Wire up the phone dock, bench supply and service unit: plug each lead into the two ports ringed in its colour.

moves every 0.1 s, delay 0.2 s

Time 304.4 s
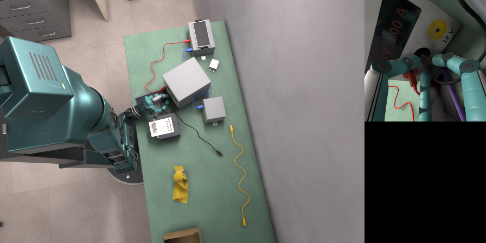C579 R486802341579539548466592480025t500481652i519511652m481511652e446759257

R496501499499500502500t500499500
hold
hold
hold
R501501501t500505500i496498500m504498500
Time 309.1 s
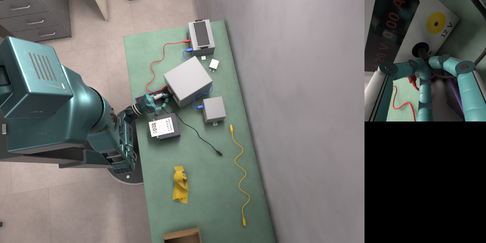C579 R486803343577544547463590478000t500490651i513507651m500500649e444759257

Rm517490485
Ri477487484
hold
R500500499t500511493i484490490m509495492
R500500500t500498499i496498498m493504501
Rt500489501i505503501m481511504
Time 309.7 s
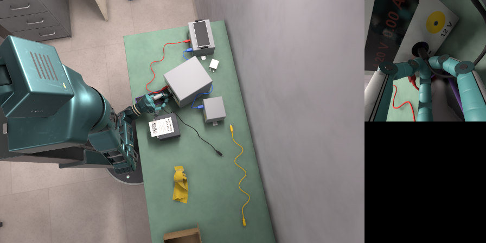C579 R486803343577543547463590478000t500490651i512507651m501499648e445759257

Rt500488502i507504502m479512505
R500500500t500488502i507504502m483510504
Rt500495501i506503502m493504502
R499498499t500499500i504502501
R497497498t500502500
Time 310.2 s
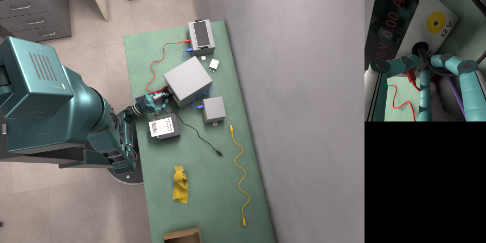C579 R486803343577544547463590478025t500478652i518510652m483510652e445759257

R494494496
R491492494
R488490492
R486488491i499500500
R487489492i499499499
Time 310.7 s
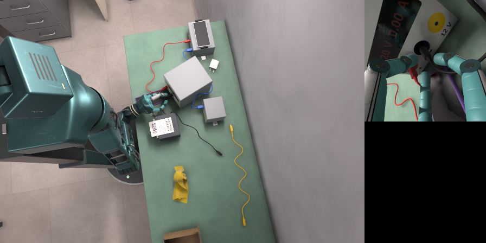C579 R483801342577544547462590478029t500478653i521512653m481511653e450759256

R490491493i498499499
R494495496
hold
hold
hold
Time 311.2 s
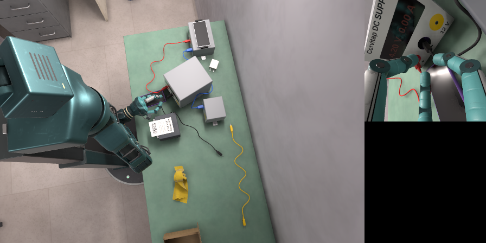C579 R477796338577544547462590477028t500478653i520512652m481511653e462757260

R501497501499503500500t500498500i501501500m498501500
R503493502499507500500
R506489501498512501500
R510486499496515502500
R516483494495516502500
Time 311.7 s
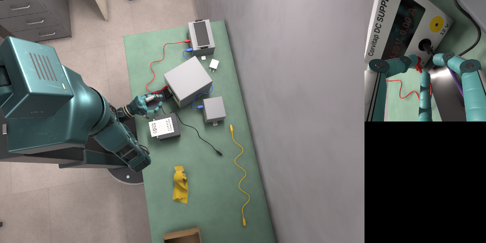C579 R478795338579544542461590479030t500477653i520512652m480512653e459758260

R521482488495517503500
R527483480496517504500
R532484473497518504500
R533488467498518503500
R533491466499518502500
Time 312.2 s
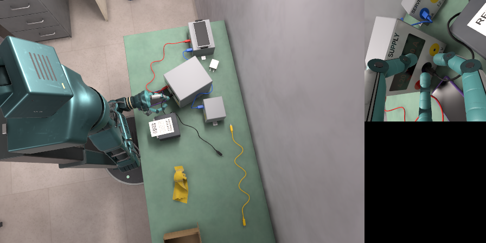C579 R488786332585551514451586485031t500476653i521512652m479512653e447760259

R533496466500518502500
R533500467501518502500
R534504468501518501500
R536507468502518501500
R538509467503518502500
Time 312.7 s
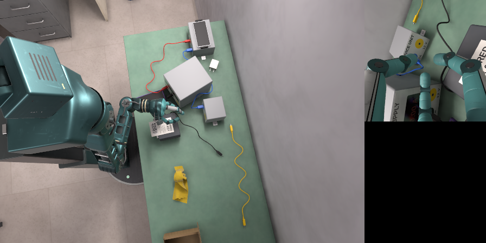C579 R505783313581556485443582502031t500476653i521512652m479512653e429760259

R540511467504517502500
R541512467504515502500
R541514468505514502500
R541517469506513502500
R540520471506512502500
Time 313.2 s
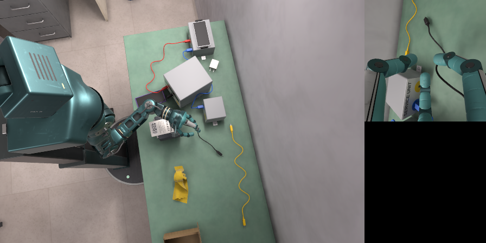C579 R525788294571561464444579524031t500476653i521512652m479512653e423764278

R537522475504512503500
R532522479503512503500
R523517485501511502500
R515511491499508502500
R507505496499504501500
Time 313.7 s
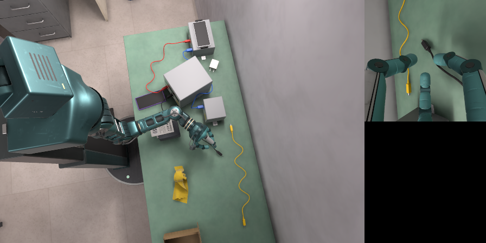C579 R544798278558567454449574544031t500476653i521512652m479512653e440766291

hold
hold
hold
hold
hold
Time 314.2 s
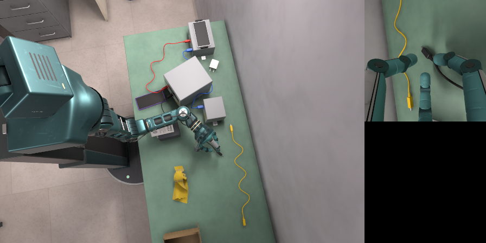C579 R548801276553568449451573547031t500476653i521512652m479512653e446766293

R506503496500499501500t500501500i499499500m501499500
R512506490501498501500
R515507487501498501500
R515508488501498501500
R512508491
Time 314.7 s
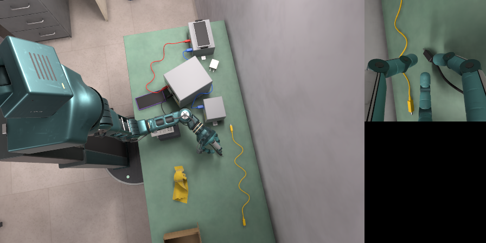C579 R551803273553569451449572547029t500477653i520512652m480512653e448766293

R507509495
R502509498
R500508500500499500500
R500509500
R500508500
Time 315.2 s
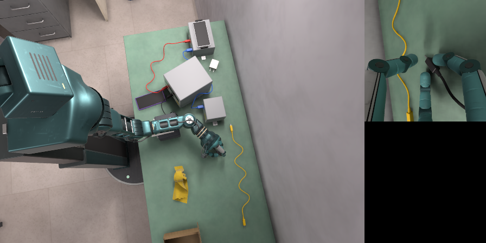C579 R555807270554570452448572546029t500477653i520511652m480512653e452765293

R500506500
hold
hold
R499506499t500503500i499500501m501499501
Rt500505500i494497501m503498501
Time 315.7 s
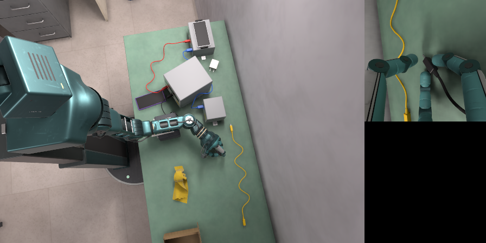C579 R556809270554569453448572546027t500477653i519511652m482511652e453765293

R498507498t500505500i493496501
R499507498t500505500i497498501m504498501
Rt500505500i497498500m503498500
R499506498t500504498i495497497m504498498
Rt500515492i480488487m519489488
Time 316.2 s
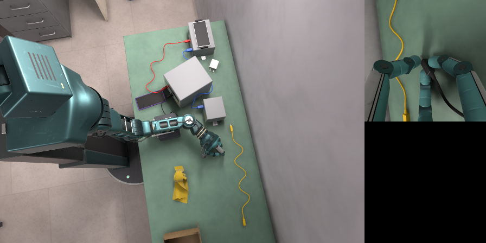C579 R555809270555569453448572546014t500483653i513507652m486508652e452765293

Rt500525483i467481473m531482474
Rt500528479i461478462m538478464
Rt500525479i459476455m540477457
Rt500523481
Rt500522483i458476454m541477456
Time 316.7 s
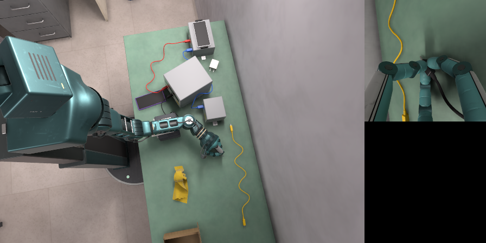C579 R555810269554569453448572546003t500495646i510506651m489506650e452765293

Ri458476452m541477455
Rm541477455
R499503500
R498498501
R498492502i458477452m542477455
R497485503t500521484i457477451m542477454
R497482503t500520485i457477451m542477454
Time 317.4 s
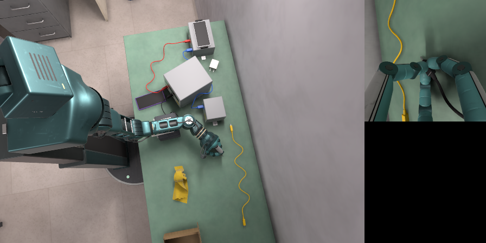C579 R555809269554570453448572546002t500497645i510506651m489506650e452765293

R497484503i457477451m542478454
R498488503i457477451m542478454
R499493501t500520486i457477451m542478454
Rt500519486i457478450m543478453
R500500500i457478450m543478453
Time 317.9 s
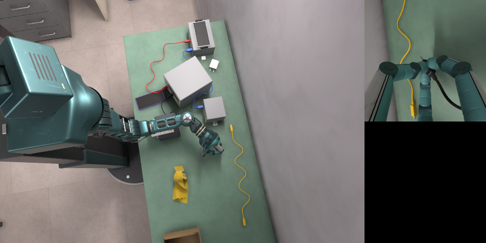C579 R554801271554570453448572546002t500497645i510506651m489506650e449766293

Ri457478450m543478453
R499499501t500518487i457478451m543479454
R493493504i457478451m543479454
R485485507t500517488i457479451m543479454
R477476510499501499500i457479450m543479453
R470470512i457479450m543479453
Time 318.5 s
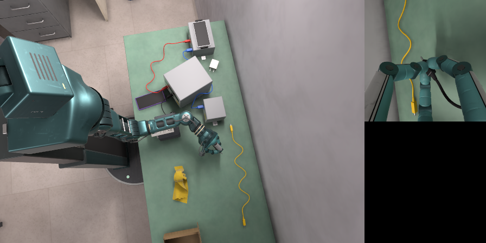C579 R552799272554570453448572546002t500497645i510506651m489506650e448766293

R466466515499500499500t500517489i456479450m543479453
R465464518498500499500t500516489i456479450m543479453
R466464521498499499500i456479450m543479453
R468464524t500516489i456479450m543479453
R471466529499498500500t500515490i456479450m543479453
